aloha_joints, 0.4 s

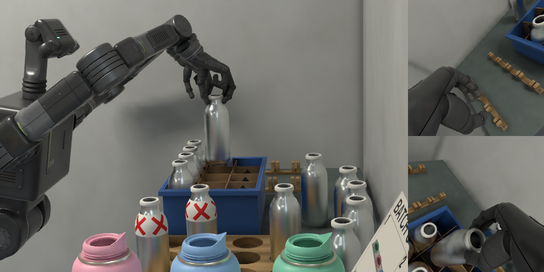R joints 135 8 -93 74 -85 74 -132, 554 80 1094, 2 1 -100, 92 38 2, 30, tips 15 22 124, 24 67 126, 6 67 125, -10 43 56, -22 42 51. L joints 139 83 -92 99 99 -87 4, 450 441 1053, 0 0 -100, -96 26 0, 26, tips 15 -27 124, 21 -68 126, 4 -67 125, -9 -33 67, -20 -33 62. Torso joints 170. Base. Camera 778 -1748 1384, -14 97 -21, 99 13 -5
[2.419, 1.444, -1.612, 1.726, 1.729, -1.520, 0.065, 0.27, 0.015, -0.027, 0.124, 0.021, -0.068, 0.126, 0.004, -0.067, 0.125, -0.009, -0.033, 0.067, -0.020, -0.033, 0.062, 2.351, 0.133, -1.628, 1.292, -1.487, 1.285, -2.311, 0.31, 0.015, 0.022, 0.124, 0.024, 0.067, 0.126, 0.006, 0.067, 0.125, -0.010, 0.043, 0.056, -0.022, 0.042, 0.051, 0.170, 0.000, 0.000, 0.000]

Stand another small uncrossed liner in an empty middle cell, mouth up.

[2.419, 1.444, -1.612, 1.725, 1.728, -1.520, 0.064, 0.26, 0.016, -0.028, 0.124, 0.021, -0.068, 0.126, 0.004, -0.066, 0.124, -0.010, -0.033, 0.068, -0.020, -0.034, 0.063, 2.302, 0.173, -1.707, 1.440, -1.563, 1.179, -2.195, 0.16, 0.016, 0.035, 0.121, 0.023, 0.059, 0.124, 0.006, 0.062, 0.123, -0.010, 0.043, 0.056, -0.021, 0.042, 0.051, 0.171, 0.000, 0.000, 0.000]
